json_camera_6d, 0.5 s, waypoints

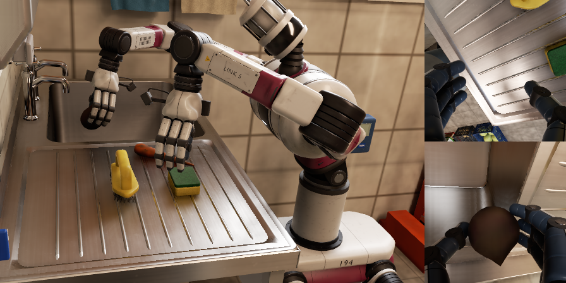R -349 -72 1462, -29 95 12, 48 25 -84, 62, tips 0 -42 145, 23 27 146, 0 37 147, -23 34 146. L -73 34 1055, -14 97 20, 26 -16 95, 79, tips 0 50 145, 23 -47 147, 0 -47 147, -23 -47 146. Camera 1512, 8 -91 -41
{"right": {"position": [-0.349, -0.072, 1.462], "rotation": [0.829, 0.180, 0.529, 0.481, 0.254, -0.839], "gripper": 0.062, "thumb": [0.000, -0.042, 0.145], "index": [0.023, 0.027, 0.146], "middle": [0.000, 0.037, 0.147], "ring": [-0.023, 0.034, 0.146]}, "left": {"position": [-0.073, 0.034, 1.055], "rotation": [-0.957, -0.185, 0.225, 0.255, -0.164, 0.953], "gripper": 0.079, "thumb": [0.000, 0.050, 0.145], "index": [0.023, -0.047, 0.147], "middle": [0.000, -0.047, 0.147], "ring": [-0.023, -0.047, 0.146]}}

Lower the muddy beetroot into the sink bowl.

{"right": {"position": [-0.371, -0.002, 1.558], "rotation": [0.873, 0.217, 0.438, 0.379, 0.263, -0.887], "gripper": 0.047, "thumb": [0.000, -0.031, 0.144], "index": [0.023, 0.027, 0.146], "middle": [0.000, 0.027, 0.145], "ring": [-0.023, 0.027, 0.146]}, "left": {"position": [-0.073, 0.034, 1.054], "rotation": [-0.957, -0.185, 0.224, 0.255, -0.162, 0.953], "gripper": 0.080, "thumb": [0.000, 0.050, 0.145], "index": [0.023, -0.047, 0.146], "middle": [0.000, -0.048, 0.146], "ring": [-0.023, -0.047, 0.146]}}
